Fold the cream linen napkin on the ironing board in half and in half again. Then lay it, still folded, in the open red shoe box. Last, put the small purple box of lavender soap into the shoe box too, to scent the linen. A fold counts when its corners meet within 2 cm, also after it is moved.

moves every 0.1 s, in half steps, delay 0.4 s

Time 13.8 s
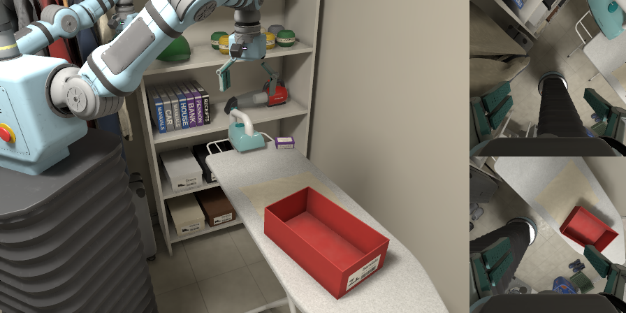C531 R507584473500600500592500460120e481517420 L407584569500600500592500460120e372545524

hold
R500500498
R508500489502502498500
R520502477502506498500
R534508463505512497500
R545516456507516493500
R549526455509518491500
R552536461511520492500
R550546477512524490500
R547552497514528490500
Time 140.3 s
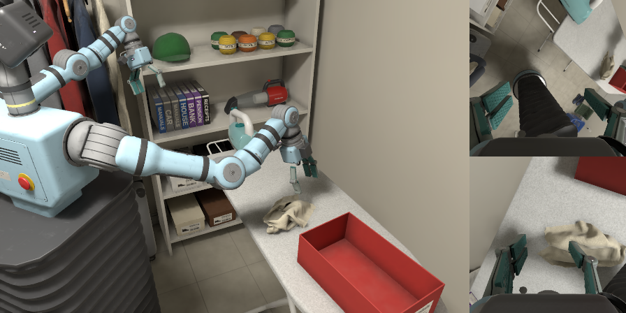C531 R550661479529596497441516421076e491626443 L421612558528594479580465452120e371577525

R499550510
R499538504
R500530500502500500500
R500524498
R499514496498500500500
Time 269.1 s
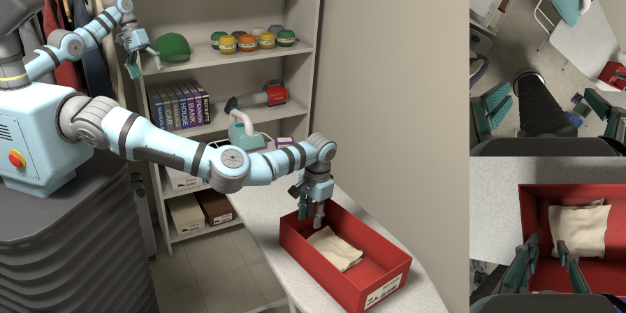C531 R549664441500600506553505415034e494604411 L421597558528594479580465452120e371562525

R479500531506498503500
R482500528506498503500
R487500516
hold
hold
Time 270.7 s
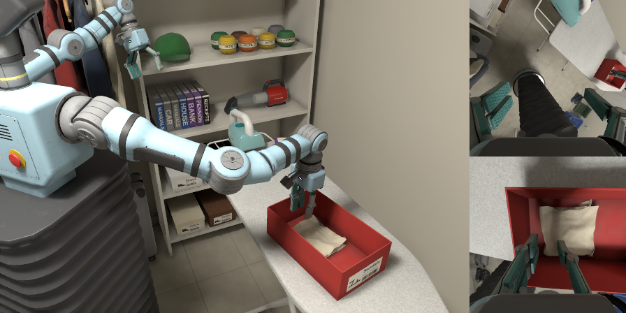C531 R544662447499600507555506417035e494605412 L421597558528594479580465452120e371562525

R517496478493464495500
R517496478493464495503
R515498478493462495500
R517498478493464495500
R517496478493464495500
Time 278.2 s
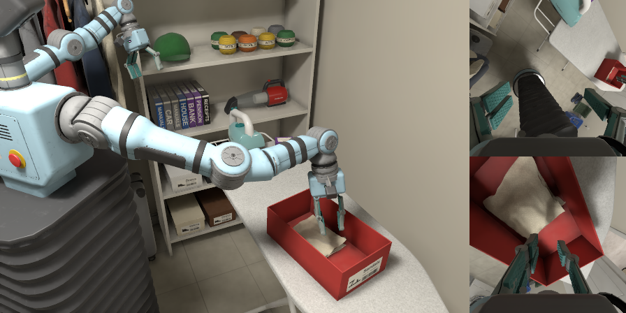C531 R559658426516597479598483496035e495603413 L421597558528594479580465452120e371562525

R498498500503518496500
hold
hold
R500500500
R500510500e500512498 L500510500e500510500
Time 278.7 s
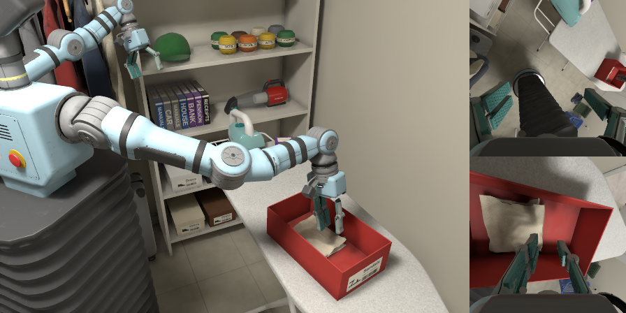C531 R559658426516597480566474429035e495603413 L421597558528594479580465452120e371562525

R500526500e500528498 L500528500e500528500
R500542500e500542498 L498544500e500548502
R500548502e500548500 L498548500e502558502
R500546502e500546500 L500546500e502554502
R500540500e500540498 L498540498e500538498
R500526500e501530496 L498526498e499518496
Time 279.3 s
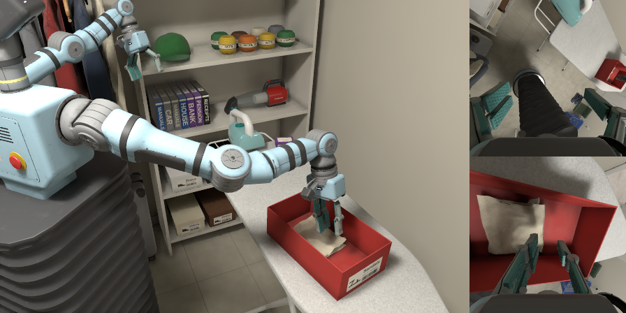C531 R559660426516597479564474428035e495606413 L421598558528594479580465452120e371565525

hold
hold
R498498498
hold
hold
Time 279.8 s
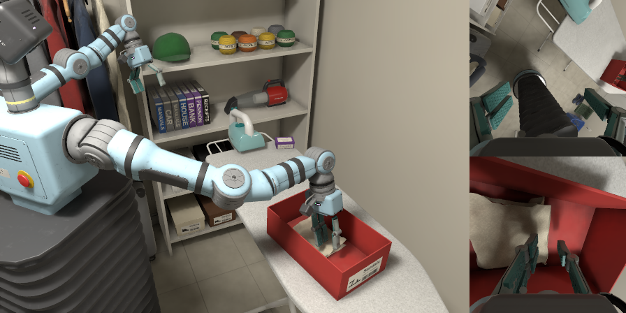C531 R559672426516597479564474428035e495618413 L421611558528594479580465452120e371577525

R495500495505502505500
R490498488509504509500
R483498481514506514500
R479498477518508517497
R481498479520508515500
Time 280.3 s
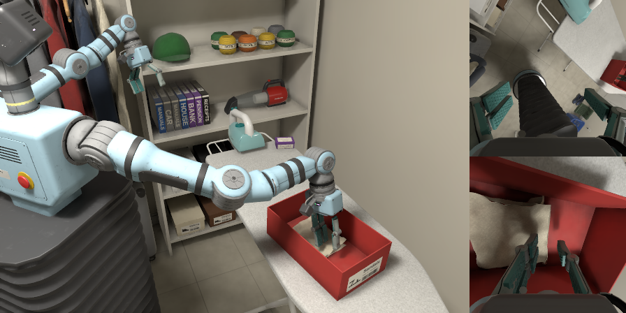C531 R559672426516597479564474428035e495617413 L421611558528594479580465452120e371577525

R486500484521506511500
R493508491513504506500
R497518495508502503500
R498522500
R498522502
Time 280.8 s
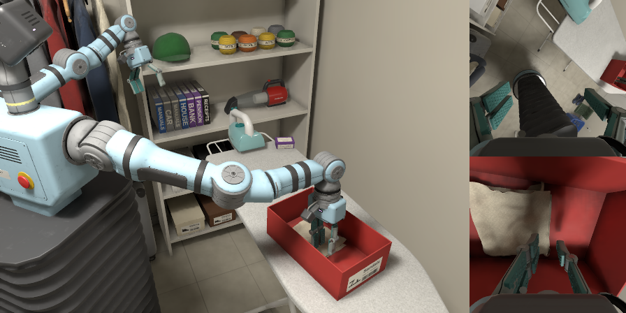C531 R555672421503600493562492422032e495612409 L421611558528593479580465452120e371577525

R500514502
hold
hold
R498500500
hold
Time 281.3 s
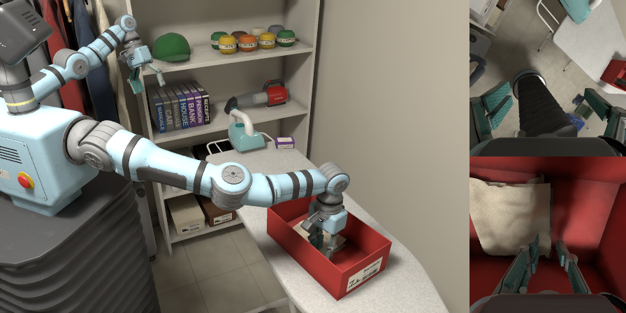C531 R554676420500600500561500421032e495613408 L421611558528594479580465452120e371577525

hold
R498512500
R498522502502500500500
R498518502506500503500
R495508503509500507491
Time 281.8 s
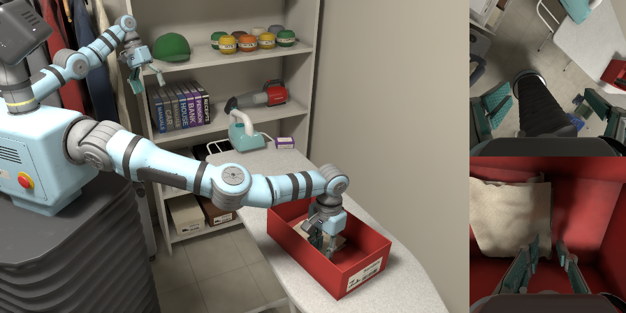C531 R554677420500600500561500421032e495614408 L421611558528594479580465452120e371577525

R493504507509500507500
R495504509505500505484
R495502507
R495502507500500500492
R495504505498500498492
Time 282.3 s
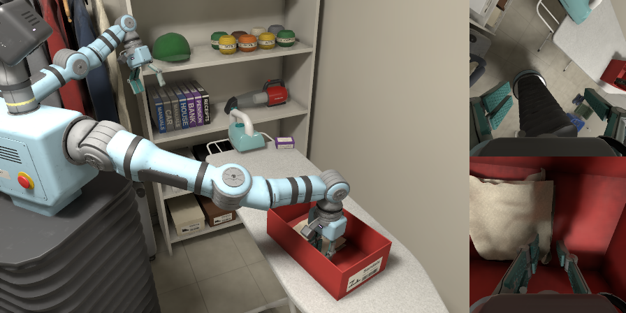C531 R553680421497600504561504421031e495615412 L421611558528594479580465452120e371577525

R495504505496500497500
R495506505496500497495
R497508504496500497500
R498508502
hold
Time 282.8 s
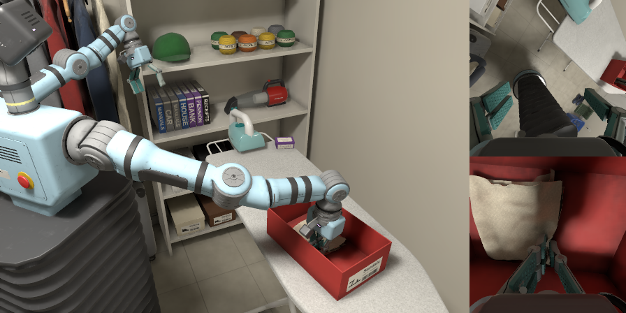C531 R552680423496600505561507421005e495616411 L421611558528593479580465452120e371577525

hold
R498506498
hold
R500506500
hold
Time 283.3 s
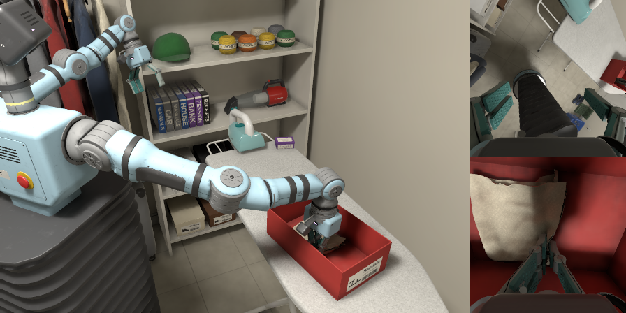C531 R551680424498600503561503421003e494615408 L420611558529593479580465452120e371577525

hold
R501500496495502503500
R497498493495504509500
R491498493495508509500
R488498488495512507500
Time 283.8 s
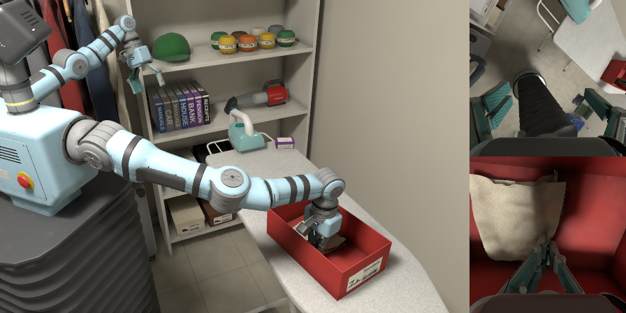C531 R551680424498600503561504421003e495615408 L421611558528593479580465452120e371577525

R486498486497512506500
R486500486499510506500
R491500491
R496500497
hold
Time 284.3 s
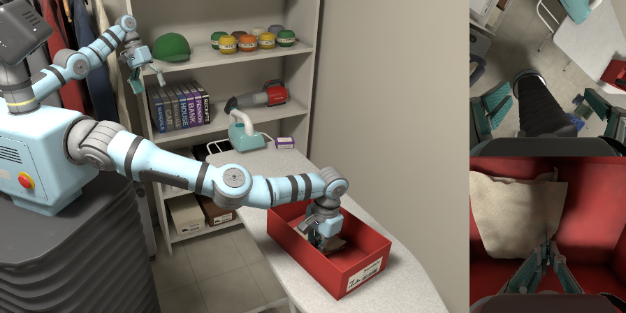C531 R550680422493600500557504418002e495616412 L421611558528594479580465452120e371577525

hold
hold
hold
R500498500500502500510
R500498500500502500520
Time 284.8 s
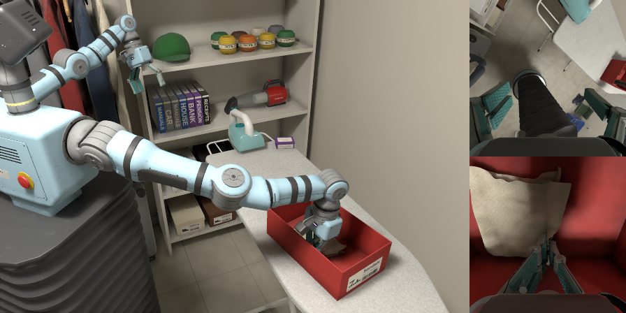C531 R548680420490599500553505415002e495615410 L421611558528594479580465452120e371577525

R500496500
R498496500500498500515
R498496500
R500494500500500500500
R500478500496500499500
R502462502492500499500
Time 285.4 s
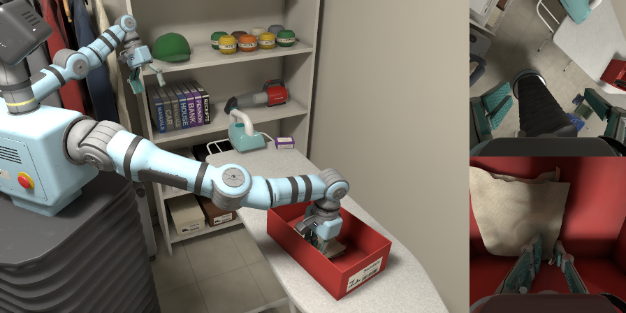C531 R548679420490599500552505415023e495615410 L421611558528594479580465452120e371577525

R510460503493494495500
R519470505496486489504
R535484509496478485500
R547496511498472484506
R551504514499470482500
